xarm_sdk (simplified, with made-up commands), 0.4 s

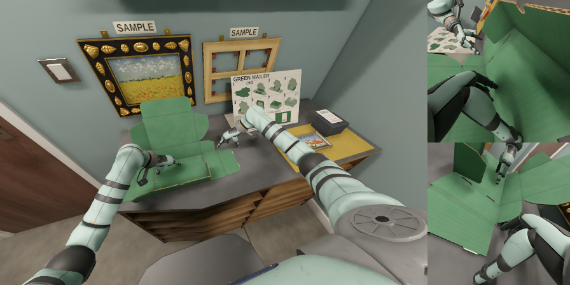R 525 -248 24, -4 1 -100, 30 95 0, 61, tips 13 -10 103, 13 89 104, 5 36 62. L 488 45 11, 18 2 -98, -22 97 -2, 61, tips 10 12 102, 13 -87 104, 6 -37 63. Base. Head -18 44. Camera 103 -26 564, 64 -22 -74, -31 -95 2
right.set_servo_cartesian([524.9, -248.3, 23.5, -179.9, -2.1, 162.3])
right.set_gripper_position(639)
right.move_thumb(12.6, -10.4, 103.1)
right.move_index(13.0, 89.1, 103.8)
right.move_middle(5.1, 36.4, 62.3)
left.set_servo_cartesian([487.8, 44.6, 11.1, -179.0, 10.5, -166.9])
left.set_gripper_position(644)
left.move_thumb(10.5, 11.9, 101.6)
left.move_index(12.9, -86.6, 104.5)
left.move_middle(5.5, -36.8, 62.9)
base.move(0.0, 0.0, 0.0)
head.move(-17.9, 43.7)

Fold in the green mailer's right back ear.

right.set_servo_cartesian([549.3, -215.3, 14.4, -179.9, -5.2, 159.5])
right.move_thumb(13.1, -10.8, 103.5)
right.move_index(13.4, 88.7, 104.3)
right.move_middle(5.9, 36.4, 62.4)
left.set_servo_cartesian([488.9, 46.9, -4.5, -179.7, 10.0, -166.8])
left.set_gripper_position(485)
left.move_thumb(16.8, 3.9, 103.6)
left.move_index(15.8, -74.4, 107.3)
left.move_middle(5.2, -37.0, 63.1)
base.move(0.2, 0.0, 0.0)
